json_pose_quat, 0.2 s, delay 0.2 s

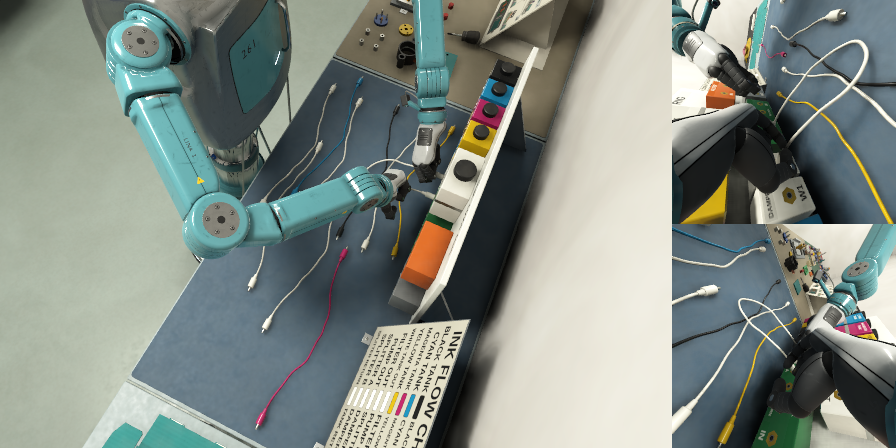R 516 -108 86, 43 -1 -90, 2 100 0, 10, tips 17 29 107, 18 65 108, 6 43 74. L 562 23 55, 52 -1 -86, 2 100 -1, 0, tips 18 -37 106, 19 -54 109, 7 -45 63. Base. Camera 550 -673 1088, -13 42 -90, 91 41 6
{"right": {"position": [0.516, -0.108, 0.086], "rotation": [0.219, 0.011, 0.976, -0.001], "gripper": 0.010, "thumb": [0.017, 0.029, 0.107], "index": [0.018, 0.065, 0.108], "middle": [0.006, 0.043, 0.074]}, "left": {"position": [0.562, 0.023, 0.055], "rotation": [0.268, 0.008, 0.963, -0.005], "gripper": 0.000, "thumb": [0.018, -0.037, 0.106], "index": [0.019, -0.054, 0.109], "middle": [0.007, -0.045, 0.063]}, "base": [0.000, 0.000, 0.000]}

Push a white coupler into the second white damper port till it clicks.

{"right": {"position": [0.487, -0.109, 0.098], "rotation": [0.220, 0.034, 0.975, 0.000], "index": [0.017, 0.065, 0.108]}, "left": {"position": [0.533, 0.026, 0.078], "rotation": [0.266, -0.005, 0.964, -0.007], "gripper": 0.013, "thumb": [0.018, -0.026, 0.108], "index": [0.018, -0.067, 0.108], "middle": [0.007, -0.043, 0.071]}}
